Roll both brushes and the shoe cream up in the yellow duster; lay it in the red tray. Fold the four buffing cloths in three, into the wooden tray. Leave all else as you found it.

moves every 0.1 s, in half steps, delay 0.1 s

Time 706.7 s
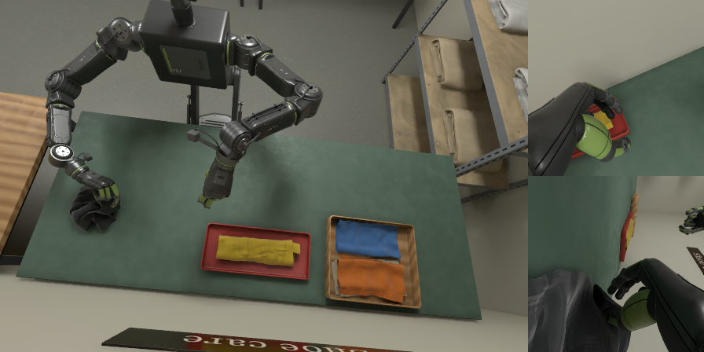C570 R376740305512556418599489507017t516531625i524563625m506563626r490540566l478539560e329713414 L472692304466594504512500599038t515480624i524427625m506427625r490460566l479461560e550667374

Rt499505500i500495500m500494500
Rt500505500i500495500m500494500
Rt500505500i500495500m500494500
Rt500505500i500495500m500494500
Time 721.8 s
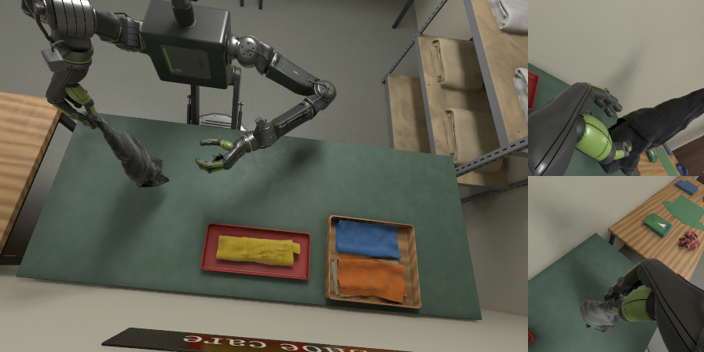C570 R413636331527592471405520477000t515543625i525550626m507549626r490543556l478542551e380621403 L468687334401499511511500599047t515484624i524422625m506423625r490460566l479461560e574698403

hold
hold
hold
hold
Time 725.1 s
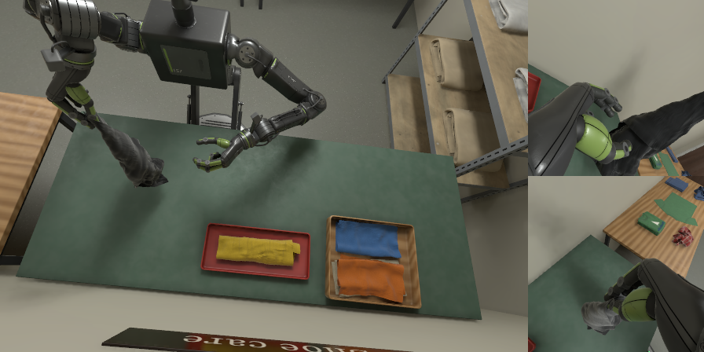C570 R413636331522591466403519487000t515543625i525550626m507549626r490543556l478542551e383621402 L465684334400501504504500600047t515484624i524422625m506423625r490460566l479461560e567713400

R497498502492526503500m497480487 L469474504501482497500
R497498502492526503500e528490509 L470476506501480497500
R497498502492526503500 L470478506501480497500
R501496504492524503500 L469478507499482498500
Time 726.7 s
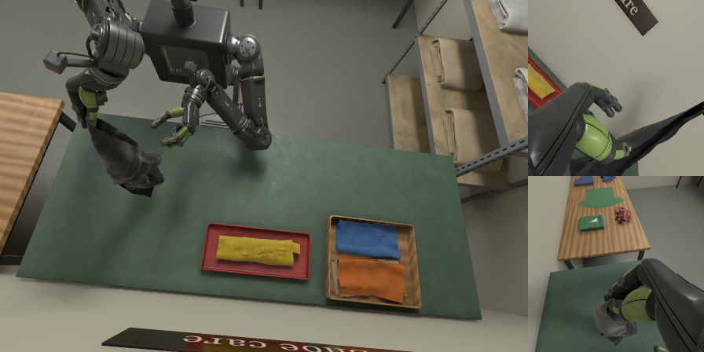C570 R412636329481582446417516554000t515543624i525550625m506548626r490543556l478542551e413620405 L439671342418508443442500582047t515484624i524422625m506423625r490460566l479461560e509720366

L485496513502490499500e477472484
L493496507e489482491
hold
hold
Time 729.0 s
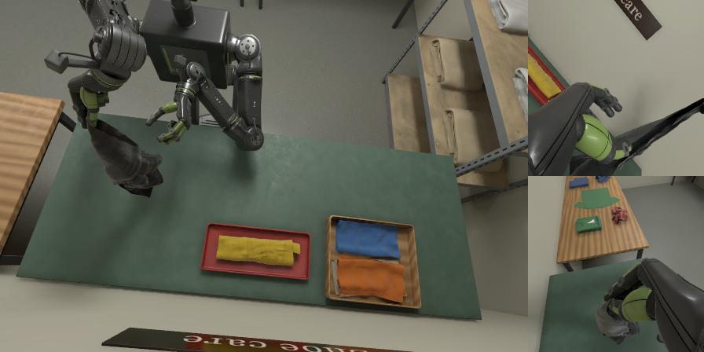C570 R412637329479581445418517555000t515543624i525550625m506548626r490543556l478542551e413620405 L437670344422508438438499578047t515484624i524422625m506423625r490460566l479461560e506716364

L479482495498480501500e443490495
L475478493498476501500t500495500i500505500e396534526
R495498503 L477478492498474501500t500496500i500505500m500504500e389548540
L477482492498472501500i500502500m500502500l500500499e409522534
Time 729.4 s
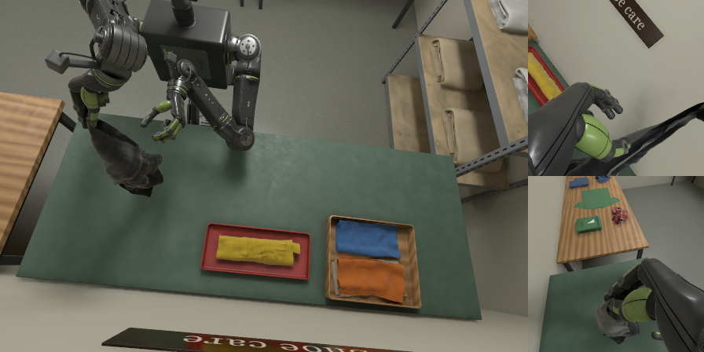C570 R412637329479581445418517555000t515543624i525550625m506548626r490543556l478542551e413620405 L433667341431507428427499569037t515479624i524427625m506427625r490460566l479461560e487720368

L478480493498472501500t501487497i499507498m500506498r500500498l500500498e425504525
L481482494498476501500t500496499i499503499m500502499r500500499l500500499e439496520
L484484494498482501500t501489498i499506499m500505499r500500498l501500498e455496516
L488486496498486501500t499506501i500497501m500498501r500500501l501500501e467496513
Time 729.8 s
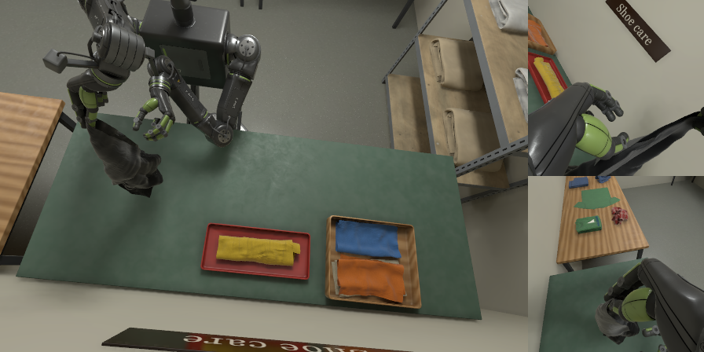C570 R411637329480581445418517555000t515543624i525550625m506548626r490543556l478542551e413621405 L429663339447506416415500553024t516471623i523433624m506432624r490460565l478461559e473720372

L493490497498488501500e477494509
L496494501t499507502i501496501
Lt500503501l500500501
hold
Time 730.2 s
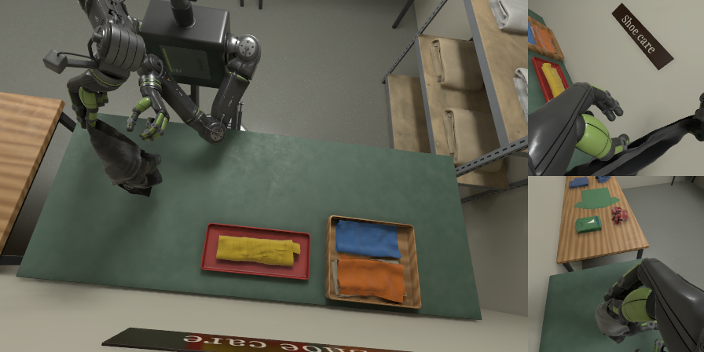C570 R411637329480581445418517555000t515543624i525550625m506548626r490543556l478542551e413621405 L428662338453505412412500548031t515476624i524430625m506430625r490460566l479461559e470719374

L501498502
hold
hold
L503498501
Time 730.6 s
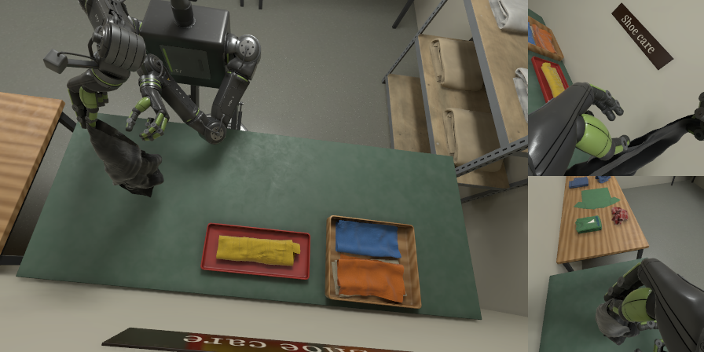C570 R411637329480581445418517555000t515543624i525550625m506548626r490543556l478542551e413621405 L428662338452505412412500548031t515476624i524430625m506430625r490460566l479461560e470719373

hold
hold
hold
hold
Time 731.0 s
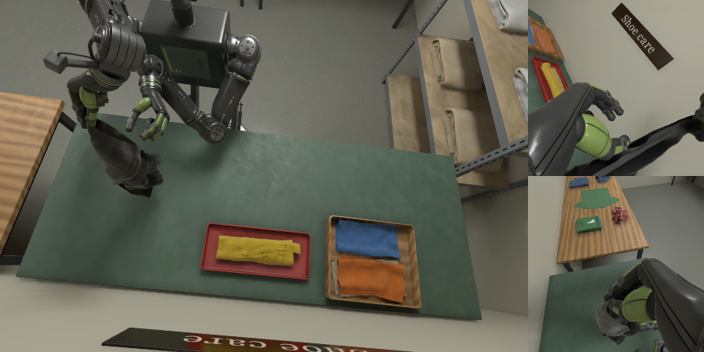C570 R412637329479581445418517555000t515543624i525550625m506548626r490543556l478542551e413621405 L428662337452505412412500548031t515476624i524430625m506430625r490460566l479461560e470719373

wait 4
L501496502
L497488499
L492478496
L487472492e493472490
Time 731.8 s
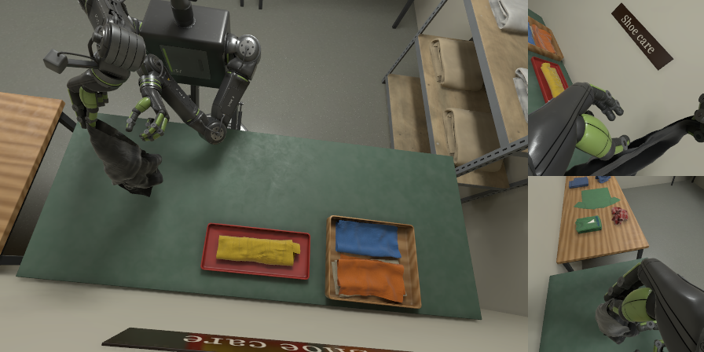C570 R412637329479581445418517555000t515543624i525550625m506548626r490543556l478542551e413621405 L427660337452505412412500548031t515476624i524430625m506430625r490460566l479461560e469717373

L488472489e499464484
L487476482e505466482
L487482477e509470482
L490486475e515474483
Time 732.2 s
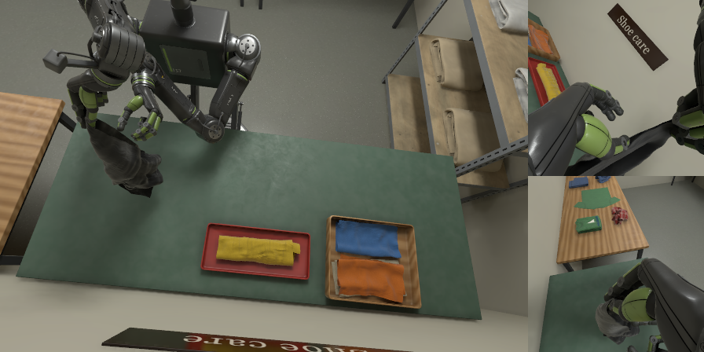C570 R411637329480581445418517555000t515543624i525550625m506548626r490543556l478542551e413621405 L424655333452505412412500548031t515476624i524430625m506430625r490460566l479461560e469710369

L492490474e517474483
L493492473e519472482
L497498471e522476482
L498498477e520484486
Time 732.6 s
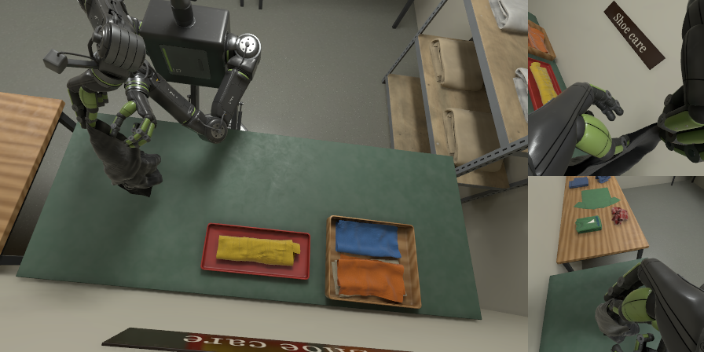C570 R411637329480581445418517555000t515543624i525550625m506548626r490543556l478542551e413621405 L422654326453505412412500547031t515476624i524430625m506430625r490460566l479461560e474704366

L499496484e512486492
L500498493e507492495
hold
hold
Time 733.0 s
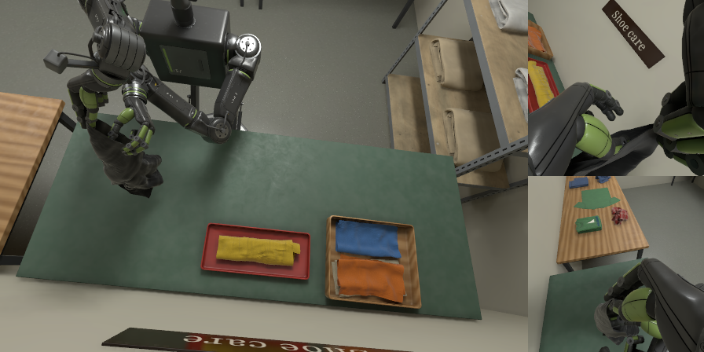C570 R412637329480581445418517555000t515543624i525550625m506548626r490543556l478542551e413621405 L422654323453505412412500548031t515476624i524430625m506430625r490460566l479461560e476702364

hold
hold
hold
hold
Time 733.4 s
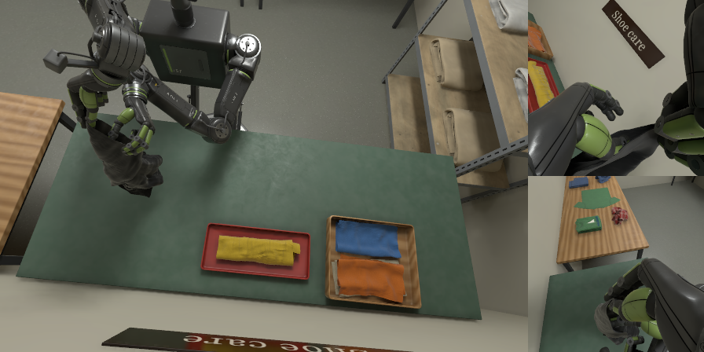C570 R411637329479581445418517555000t515543624i525550625m506548626r490543556l478542551e413621405 L422654323452505412412500548031t515476624i524430625m506430625r490460566l479461560e476702364

hold
hold
hold
hold
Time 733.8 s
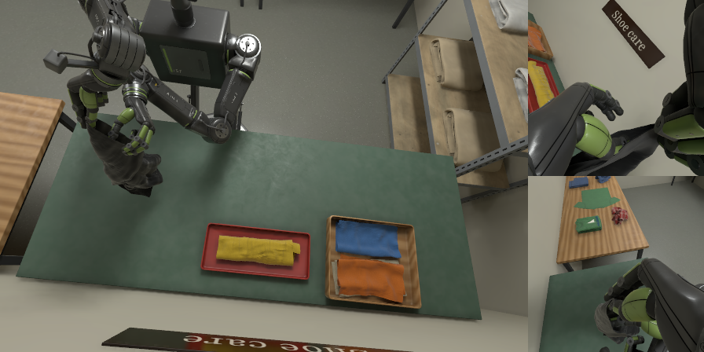C570 R412637329479581445418517555000t515543624i525550625m506548626r490543556l478542551e413621405 L422654323452505412412500548031t515476624i524430625m506430625r490460566l479461560e476702364

hold
hold
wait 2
L503506498e510504498
L507516493e524506493
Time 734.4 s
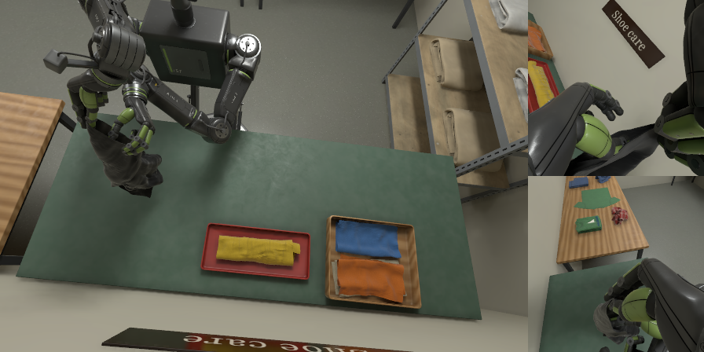C570 R411637329479581445418517555000t515543624i525550625m506548626r490543556l478542551e413620405 L422654323452505412412500548031t515476624i524430625m506430625r490460566l479461560e476703364

L510524490e532504490
L513530494e532502490
L510530500e532500490
L508530504e530498491
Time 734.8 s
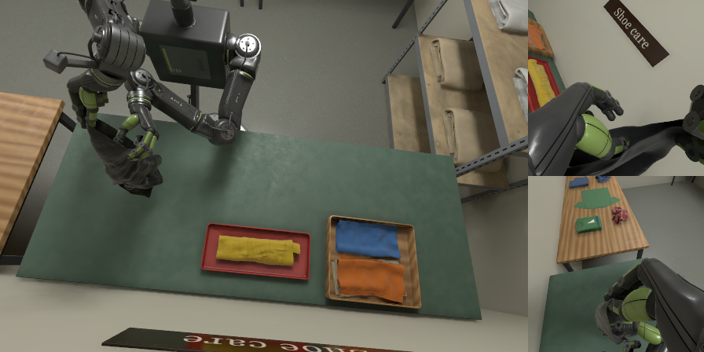C570 R412637329480581445418517555000t515543624i525550625m506548626r490543556l478542551e413621405 L424660321452505412412500548031t515476624i524430625m506430625r490460566l479461560e483703362

L506532505e527498493
L506534505e520510498
L507532507e509526506
L507532510e507536510
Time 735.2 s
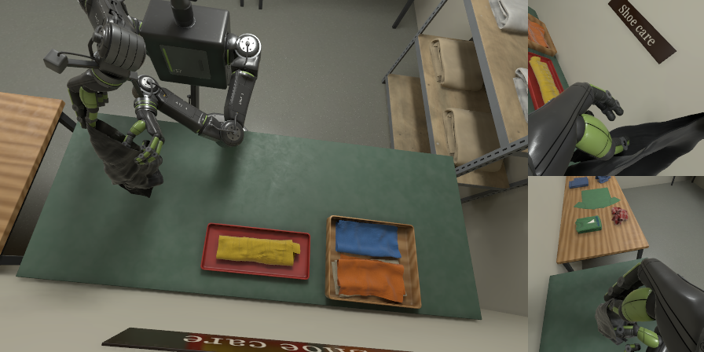C570 R412637329480581445418517555000t515543624i525550625m506548626r490543556l478542551e413620405 L426668322452505412412500548031t515476624i524430625m506430625r490460566l479461560e488706362

L507532510e502538513
L507530510e501546516
L507530510e499550520
L505528511e498546521
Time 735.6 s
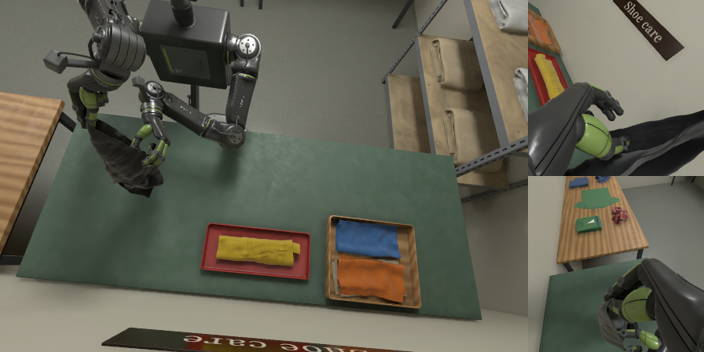C570 R412637329480581445418517555000t515543624i525550625m506548626r490543556l478542551e413620405 L427675323452505412412500548031t515476624i524430625m506430625r490460566l479461560e488716365

L504524509
L503516508
L502508503
hold
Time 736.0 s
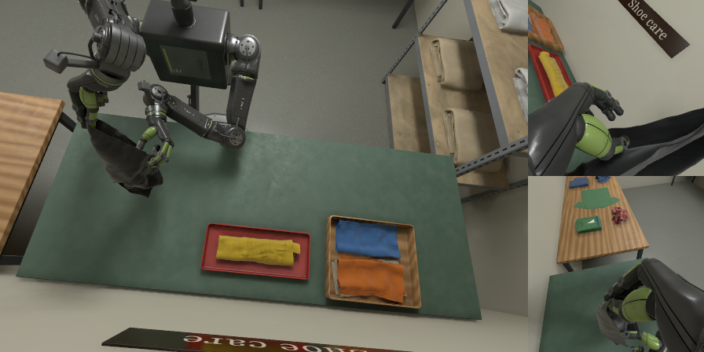C570 R412637329479581445418517555000t515543624i525550625m506548626r490543556l478542551e413621405 L428680325452505412412500548031t515476624i524430625m506430625r490460566l479461560e489720367

hold
L499498503
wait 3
L499496503
hold
L499498503
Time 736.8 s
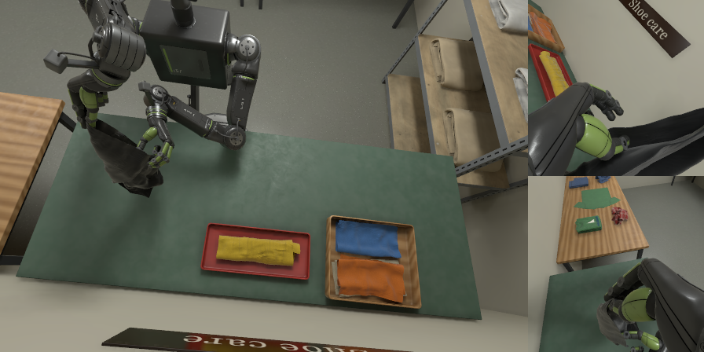C570 R412637329479581445418517555000t515543624i525550625m506548626r490543556l478542551e413621405 L428680325452505412412500548031t515476624i524430625m506430625r490460566l479461560e489720367

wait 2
L499504503
L499510503
L498512501
L500514500e499520513
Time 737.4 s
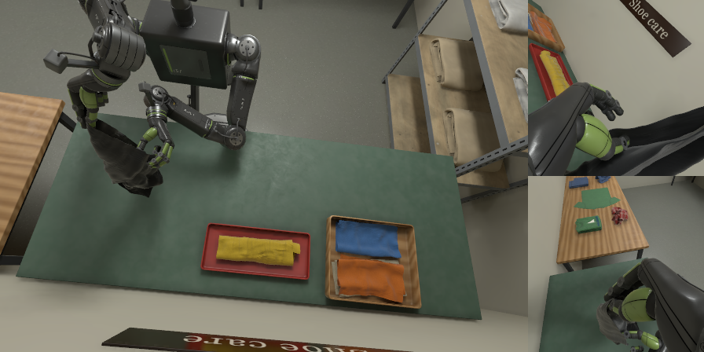C570 R412637329479581445418517555000t515543624i525550625m506548626r490543556l478542551e413621405 L428682325452505412412500548031t515476624i524430625m506430625r490460566l479461560e489721368

L500514500e497526517
L498510501e495520513
L499504503
hold
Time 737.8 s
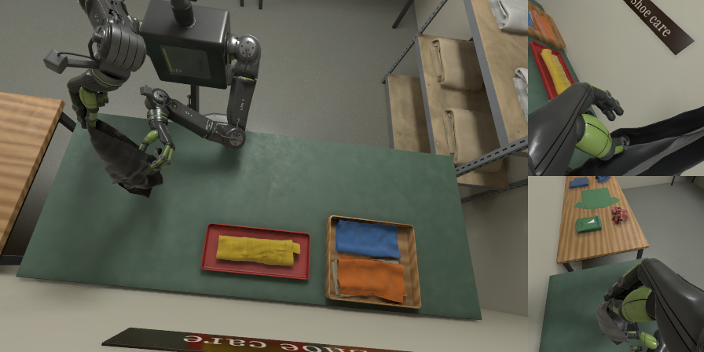C570 R412637329480581445418517555000t515543624i525550625m506548626r490543556l478542551e413620405 L428685324452505412412500548031t515476624i524430625m506430625r490460566l479461560e489726371

hold
hold
Lt500494500i500505500m500504501
hold
Li500505500m500504500
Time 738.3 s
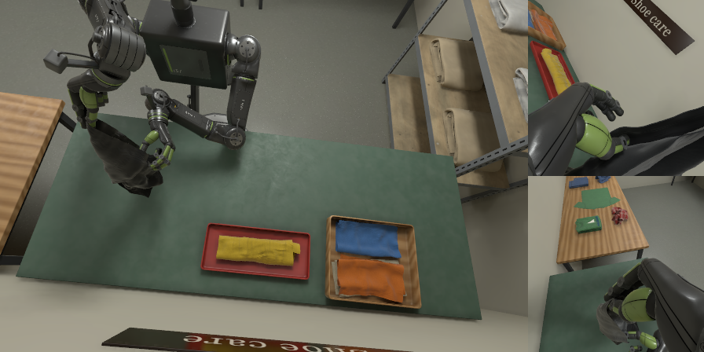C570 R412637329479581445418517555000t515543624i525550625m506548626r490543556l478542551e413620405 L428685325452505412412500548024t515472624i524433626m506433626r490460566l479461560e489726371

Lt500495500i500506500m500506500
Lt500496500i500505500
Lt500496500i500506500m500505500
Lt500496500i500506500m500506500
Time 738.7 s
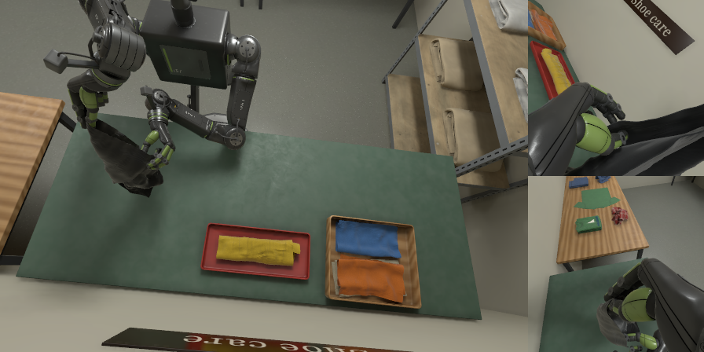C570 R412637329479581445418517555000t515543624i525550625m506548626r490543556l478542551e413620405 L428685325452505412412500548013t515467624i524440626m506439626r490460566l479461560e489726371

Lt500496500i500506500m501505500
Lt500495500i500506500m501505500
Lt500495500i500506500m500506500
Lt500495500i500506500m500506500
